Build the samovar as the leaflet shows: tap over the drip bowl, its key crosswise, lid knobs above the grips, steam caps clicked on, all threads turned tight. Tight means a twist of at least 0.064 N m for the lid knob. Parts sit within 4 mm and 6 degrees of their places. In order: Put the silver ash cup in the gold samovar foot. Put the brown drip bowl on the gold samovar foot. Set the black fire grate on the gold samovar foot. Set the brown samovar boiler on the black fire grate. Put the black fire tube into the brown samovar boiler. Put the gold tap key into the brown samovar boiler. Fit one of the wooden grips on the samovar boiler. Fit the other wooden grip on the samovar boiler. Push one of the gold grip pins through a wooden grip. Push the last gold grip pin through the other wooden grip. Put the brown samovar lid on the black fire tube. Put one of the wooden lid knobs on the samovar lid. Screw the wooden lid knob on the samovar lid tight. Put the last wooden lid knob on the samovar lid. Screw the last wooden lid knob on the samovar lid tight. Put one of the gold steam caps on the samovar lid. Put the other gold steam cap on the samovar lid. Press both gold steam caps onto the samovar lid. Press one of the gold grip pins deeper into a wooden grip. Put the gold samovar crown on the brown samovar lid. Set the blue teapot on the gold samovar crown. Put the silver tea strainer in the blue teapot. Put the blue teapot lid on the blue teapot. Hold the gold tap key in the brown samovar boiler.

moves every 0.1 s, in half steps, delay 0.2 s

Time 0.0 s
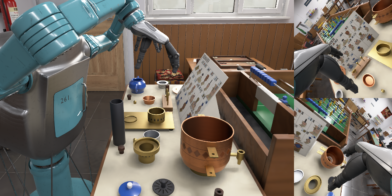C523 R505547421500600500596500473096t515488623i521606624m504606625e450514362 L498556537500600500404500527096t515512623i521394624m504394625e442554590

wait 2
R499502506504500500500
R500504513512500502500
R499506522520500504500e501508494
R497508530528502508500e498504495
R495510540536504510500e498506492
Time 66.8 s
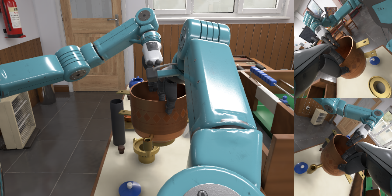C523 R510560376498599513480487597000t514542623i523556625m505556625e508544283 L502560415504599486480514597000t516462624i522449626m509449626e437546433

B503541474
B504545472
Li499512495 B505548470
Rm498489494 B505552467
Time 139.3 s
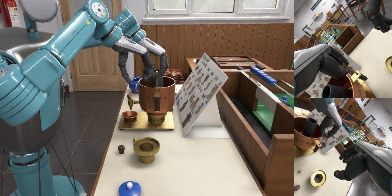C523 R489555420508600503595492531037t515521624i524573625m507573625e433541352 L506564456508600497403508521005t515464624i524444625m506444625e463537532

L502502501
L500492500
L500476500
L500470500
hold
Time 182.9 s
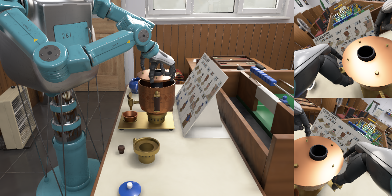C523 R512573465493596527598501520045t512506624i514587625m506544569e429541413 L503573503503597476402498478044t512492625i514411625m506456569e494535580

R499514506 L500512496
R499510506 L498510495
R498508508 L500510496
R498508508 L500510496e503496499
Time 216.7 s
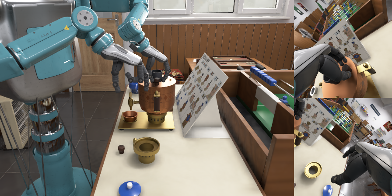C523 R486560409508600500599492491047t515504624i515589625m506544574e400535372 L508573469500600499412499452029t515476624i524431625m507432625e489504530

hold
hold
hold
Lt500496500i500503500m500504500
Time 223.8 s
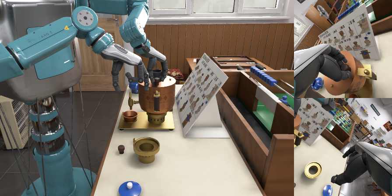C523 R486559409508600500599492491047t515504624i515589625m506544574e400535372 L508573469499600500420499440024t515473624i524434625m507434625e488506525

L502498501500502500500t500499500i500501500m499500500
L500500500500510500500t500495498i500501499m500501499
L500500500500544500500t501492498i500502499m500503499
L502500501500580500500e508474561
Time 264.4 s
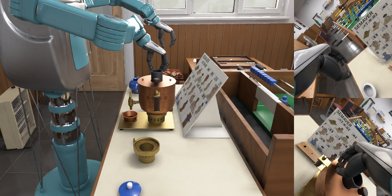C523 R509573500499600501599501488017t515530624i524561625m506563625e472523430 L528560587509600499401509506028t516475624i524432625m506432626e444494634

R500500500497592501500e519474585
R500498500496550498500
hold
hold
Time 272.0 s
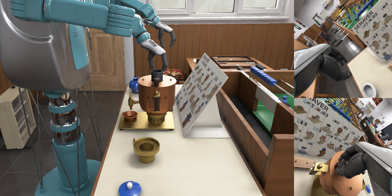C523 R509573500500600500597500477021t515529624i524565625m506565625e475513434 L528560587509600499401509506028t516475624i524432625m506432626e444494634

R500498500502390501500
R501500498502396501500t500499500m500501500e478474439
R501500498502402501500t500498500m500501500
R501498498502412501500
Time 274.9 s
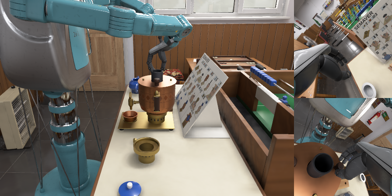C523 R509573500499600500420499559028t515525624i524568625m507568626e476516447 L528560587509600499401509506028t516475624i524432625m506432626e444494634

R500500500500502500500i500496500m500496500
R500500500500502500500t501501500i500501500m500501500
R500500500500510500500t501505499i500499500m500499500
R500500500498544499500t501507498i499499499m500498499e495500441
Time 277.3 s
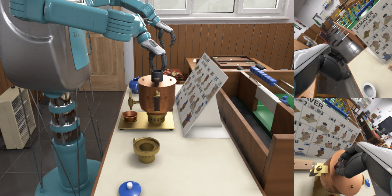C523 R509573500500600501575500434018t515530624i524563625m506562625e476517445 L528560587509600499401509506028t516475624i524432625m506432626e444494634

Rt501507498
Ri499497499
Rt501506498
Rt500503499i500498499m500498499
Rt500501500i501500500m500499500
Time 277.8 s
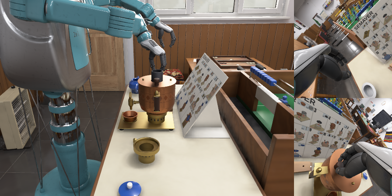C523 R509573500500600500574500433017t515530624i524563625m507562625e476516446 L528560587509600499401509506028t516475624i524432625m506432626e444494634

R500500500500480500500t500499500i500501500m500501500e504474484
R500500500502438501500t500499500i500502500m500502500
R500500500502404501500t500498500i500502500m500503500
R498500499500392500500t500497500i500503500m500503500
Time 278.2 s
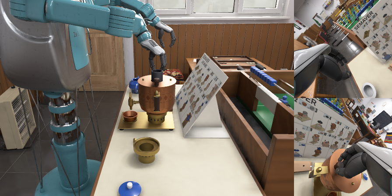C523 R509573500500600500581500441020t515529624i524564625m507563626e476512441 L528560587509600499401509506028t516475624i524432625m506432626e444494634

R498500499500390500500t500497500i500503500m500504500
R500500500502388501500i500503500m500504500e476476413
R501500498502392501500
R501498498502400501500
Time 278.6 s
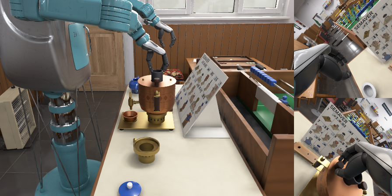C523 R509573500499600499599501515026t515526624i524567625m507567625e473508423 L528560587509600499401509506028t516475624i524432625m506432626e444494634

R500500500502408501500i499501500e490468472
R502498501502420501500
R504498500502430501500
R504498500502436501500
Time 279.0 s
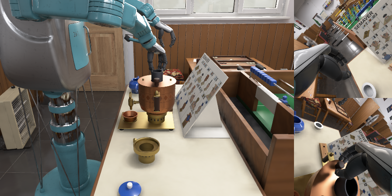C523 R508573500499600499565501576028t515525624i524569625m507569626e470502416 L528560587509600499401509506028t516475624i524432625m506432626e444495634

R503500499503432499500e500540504
R502500501501426498500e500574513
R501502498500420500500e503580529
R499504497501410503500
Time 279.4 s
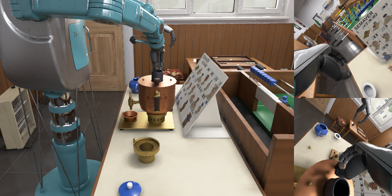C523 R509572500500600500521500598028t516526624i523569625m507569626e470509417 L527560587509600499401509506028t516475624i524432625m506432626e444494634

R501502498502398501500t499498501
R500500500501390498500t498496501
R499500502500390500500t499498500
R499500502500420500500t500500499
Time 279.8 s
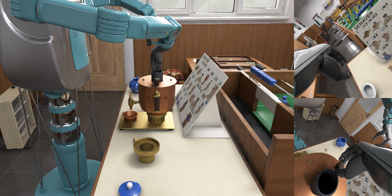C523 R509573499500600501446499584029t515525625i523569625m507569626e474517433 L528560587509600499401509506028t516475624i524432625m506432626e444495634

R499498502498464499500
Rt500501500
hold
Rt500500501m500498500
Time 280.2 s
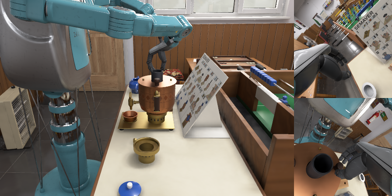C523 R509572500499600501420499560029t515525624i523569625m507569626e476516446 L528560587509600499401509506028t516475624i524432625m506432626e444495634

Rt500504500i500496500m500494499
R502502501t500505500m500494500
R502502501500502500500t500506500
Rt501500500i500496500
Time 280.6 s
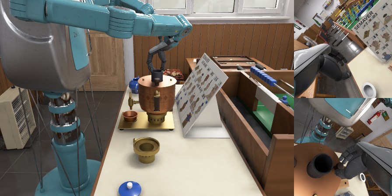C523 R509573500500600500420500560023t515527625i523566625m507564625e476516446 L528560587509600499401509506028t516475624i524432625m506432626e444495634

R500500500500502500500t500503499i500501500m500499499
R500500500500504500500t500506498i500499500m500498499
R500500500500532500500t500504499i500501500m500499499e497498458
R500500500500572500500t500504499i500499500m500498499
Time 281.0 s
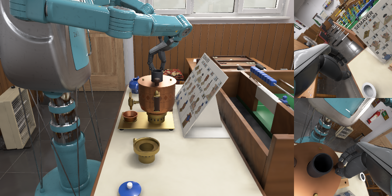C523 R509573500499600500421500561020t515529624i523565625m507563625e476516446 L528560587509600499401509506028t516475624i524432625m506432626e444495634

R499500497500600500500m500497499
R499500497500608500500t501504499e472492386
R498500499500602500500t502505499i500498499
R500500500500592500500t502506499i500497499m499496499
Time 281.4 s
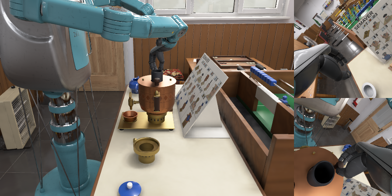C523 R509573500500600499463501593019t514530624i524565625m507563625e472516426 L528560587509600499401509506028t516475624i524432625m506432626e444494634

R500500500503586499500
R498500499503580499500t502508498i499497499e488478467
R497500501502578501500m500497499e489506478
R497500501502578501500i499496499
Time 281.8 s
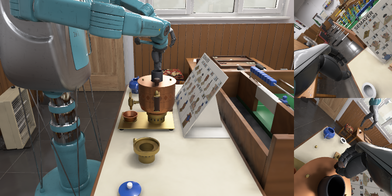C523 R509573499500600499529501596017t515531624i524564625m506561625e469510415 L528560587509600499401509506028t516475624i524432625m506432626e444494634

R499500502500586500500t501507498
R501500503500594500500m500496498
R502500501500602500500
R502500501500610500500
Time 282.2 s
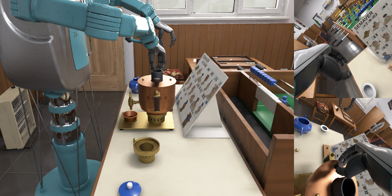C523 R509573500499600500583501556017t515531624i524564625m506561625e469515416 L527560587509600499401509506028t516475624i524432625m506432626e444495634

R502498501498612499500e522528586
R502498501498612499500
R500500500497612501500e517516604
R497500501497610501500e518488602
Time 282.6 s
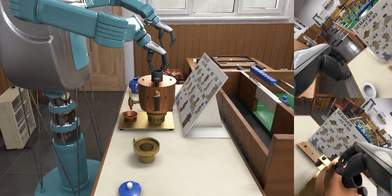C523 R509573500499600501598501481017t515530624i523564625m506561624e473521431 L528560587509600499401509506028t516475624i524432625m506432626e444494634

R499498502496576500500e513476573
R500498500496534500500
hold
Rt502506499i500497500m500497500
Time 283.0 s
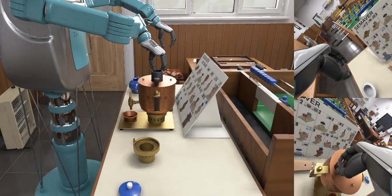C523 R509573500500600500574500433017t515531624i523564625m506561624e475519446 L528560587508600499401509506028t516475624i524432625m506432626e444494634

Rt501505499i500498500m500498500
hold
R497500501
R497498501
hold
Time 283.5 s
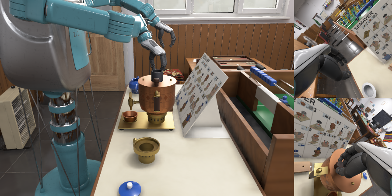C523 R509573500500600500574500432017t515530624i524564625m506561625e475519446 L528560587509600499401509506028t516475624i524432625m506432626e444494634

hold
Rt501504499e503488499
R500500500502492501500t500502500i500499500m500499500e505478491
R500498500502454501500t500499500i500501500m500501500e505468462
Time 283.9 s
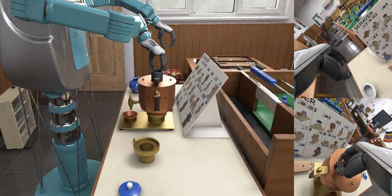C523 R509573500500600500574500433017t515530624i524564625m506561625e475519446 L528560587509600499401509506028t516475624i524432625m506432626e444494634

R500500500500414500500t500499500i500501500
R500500500500394500500t500498500i500502500m500502500
R500500500502390501500t500497500i500503500m500503500
R500500500502390501500t500496500i500504500m500504500
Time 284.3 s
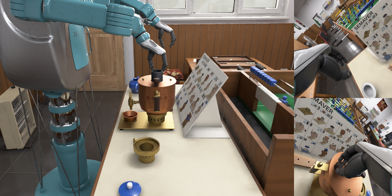C523 R509573500499600499598500478020t515529624i524566625m506563626e475513434 L528560587509600499401509506028t516475624i524432625m506432626e444494634

R498500499502390501500t500498500i500502500e475476419
R498500499502396501500t500499500m500503500
R501500498502404501500m500503500
R501500498502414501500
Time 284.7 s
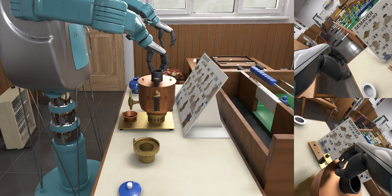C523 R508573500499600499584501554027t515526624i524569625m506567626e471508417 L528560587509600499401509506028t516475624i524432625m506432626e444494634

R503498499502424501500
R504498500502430501500t500499500m500500499
R504500500502430501500m500499500
R502500501502426501500e504550518
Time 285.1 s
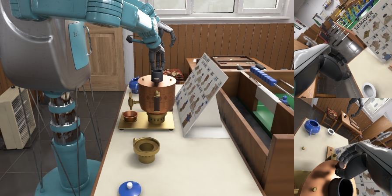C523 R509572500499600499541501591028t515526624i524569625m506569625e470505415 L527560587509600499401509506028t516475624i524432625m506432626e444494634

R500500500500424500500
R499502497500414500500
R500502500500402500500t499498500
R500502500502392501500
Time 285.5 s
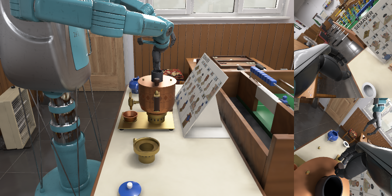C523 R509572500500600499477501597028t515526624i524569625m506569626e472513422 L528560587509600499401509506028t516475624i524432625m506432626e444495634

R499502502500388500500
R499500502500412500500
R499498502500456500500
R500498500498488499500t500501500
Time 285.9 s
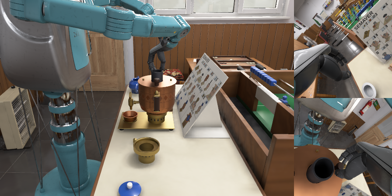C523 R509573500499600501423498564029t515524624i524569625m506569626e476516444 L528560587509600499401509506028t516475624i524432625m506432626e444495634

R501500498
R501500498498500499500
R500502500t500504500i500495500m500494500
R501502498t500504500
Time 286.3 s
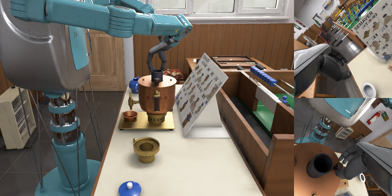C523 R509572500499600500420499560029t515525624i524569625m506569626e476515446 L528560587509600499401509506028t516475624i524432625m506432626e444495634

R501502498500502500500t500499500i500495500
R500502500500504500500t501503499i499500499m500500499
Rt501506498i499499499m500500498
R500500500500502500500t501511498i499496499m500497498
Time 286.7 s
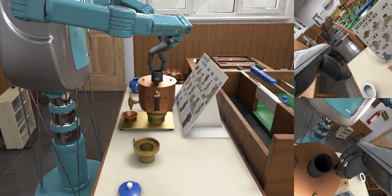C523 R509573500499600500421499561022t515526624i524563625m506563625e476516446 L528560587509600499401509506028t516475624i524432625m506432626e444495634

R500500500500524500500m500496499
R500500500498564499500e491500418
R501500498498594499500
R499500497500608500500
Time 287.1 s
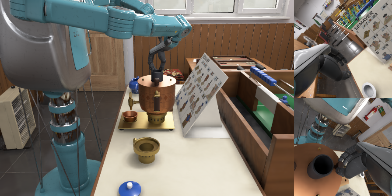C523 R509573500500600499435500576017t515530624i523563625m506562624e475516438 L528560587509600499401509506028t516475624i524432625m506432626e444495634

R501500498502604501500e471486401
R501500498503594499500
R500502500500586500500
R498500499500580500500
